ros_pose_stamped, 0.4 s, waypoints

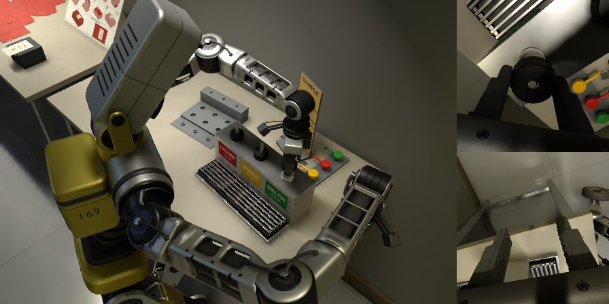R 449 -340 243, 0 0 -100, -96 -29 0, 50. L 468 -42 208, 0 0 -100, 56 83 0, 44. Base. Camera -2 -694 1062, 28 64 -72, 92 -40 0
right_pose: {position: {x: 0.4493, y: -0.3403, z: 0.2433}, orientation: {x: 0.805, y: -0.594, z: 0.000, w: 0.002}}
right_gripper: {position: 0.0496}
left_pose: {position: {x: 0.4679, y: -0.0422, z: 0.2077}, orientation: {x: -0.292, y: -0.956, z: 0.002, w: 0.001}}
left_gripper: {position: 0.0442}
base: {forward: 0.0000, left: 0.0000, turn_left: 0.000}

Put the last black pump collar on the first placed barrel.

right_pose: {position: {x: 0.4492, y: -0.3402, z: 0.2434}, orientation: {x: 0.805, y: -0.594, z: 0.000, w: 0.002}}
left_pose: {position: {x: 0.4675, y: -0.0423, z: 0.1777}, orientation: {x: -0.292, y: -0.956, z: 0.002, w: 0.000}}
left_gripper: {position: 0.0399}
base: {forward: -0.0001, left: 0.0000, turn_left: 0.000}
